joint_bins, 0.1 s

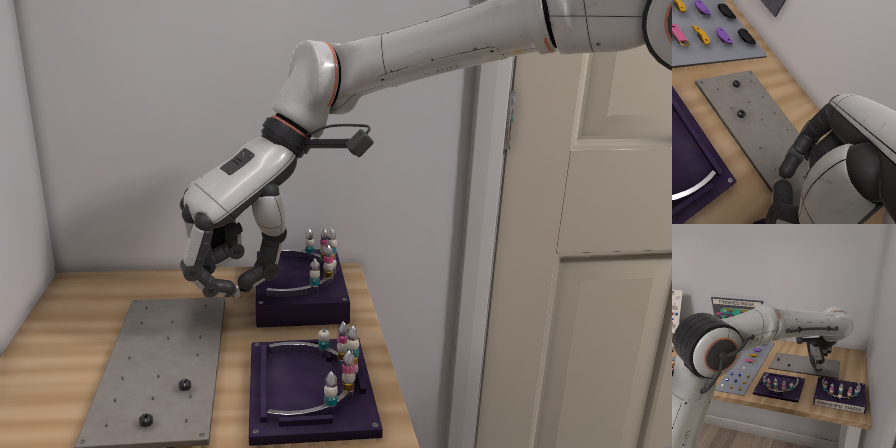R joints 49 22 86 20 65 -92, 571 -394 58, 1 -2 -100, 99 14 1, 0, tips 24 53 155, 26 80 157, 9 63 89, -15 60 80, -31 59 72. Torso joints 329. Base. Camera 737 351 440, -35 -87 -36, -93 37 1

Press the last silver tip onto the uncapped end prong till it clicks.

128 117 142 129 129 120 0 128 128 128 128 128 128 128 128 128 128 128 128 128 128 128 128 128 128 128
